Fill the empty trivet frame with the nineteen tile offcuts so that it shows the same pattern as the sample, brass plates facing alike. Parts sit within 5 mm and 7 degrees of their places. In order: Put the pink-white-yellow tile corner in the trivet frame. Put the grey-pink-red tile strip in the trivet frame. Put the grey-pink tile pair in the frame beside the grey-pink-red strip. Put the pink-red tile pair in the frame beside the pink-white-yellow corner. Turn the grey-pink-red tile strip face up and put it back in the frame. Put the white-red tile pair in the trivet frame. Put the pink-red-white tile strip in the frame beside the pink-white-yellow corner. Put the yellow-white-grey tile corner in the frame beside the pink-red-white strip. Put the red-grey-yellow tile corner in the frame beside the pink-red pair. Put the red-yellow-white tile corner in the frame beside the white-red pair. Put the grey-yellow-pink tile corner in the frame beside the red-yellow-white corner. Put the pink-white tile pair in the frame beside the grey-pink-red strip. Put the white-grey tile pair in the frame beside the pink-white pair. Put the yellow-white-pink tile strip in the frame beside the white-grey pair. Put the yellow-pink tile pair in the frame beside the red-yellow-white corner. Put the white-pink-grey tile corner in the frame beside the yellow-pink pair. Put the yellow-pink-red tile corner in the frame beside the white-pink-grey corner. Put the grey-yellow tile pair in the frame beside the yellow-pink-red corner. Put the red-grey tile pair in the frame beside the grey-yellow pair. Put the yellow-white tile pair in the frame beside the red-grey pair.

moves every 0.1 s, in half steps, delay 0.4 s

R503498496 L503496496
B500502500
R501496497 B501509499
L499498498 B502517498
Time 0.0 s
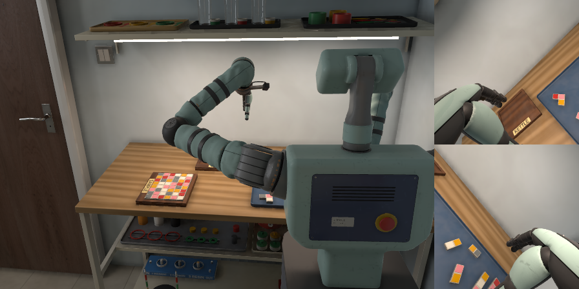C524 R630640581500600500508500600081t513490603i518589604m503590605e617656521 L525618580500600500493500400081t513510603i518411604m503410605e468611522

B504525498
R491496500 B505534497
B506541496
B506547495
B507553495
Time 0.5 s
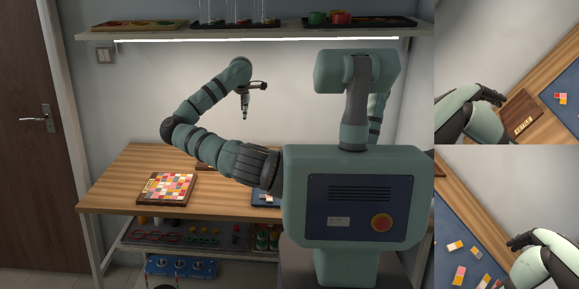C524 R625640582500600500508500600081t513490603i518589604m503590605e610656522 L520618581500600500492500400081t513510603i518411604m503410605e462611524

B508558495
B509562494
B509565494
B509567494
B509568494
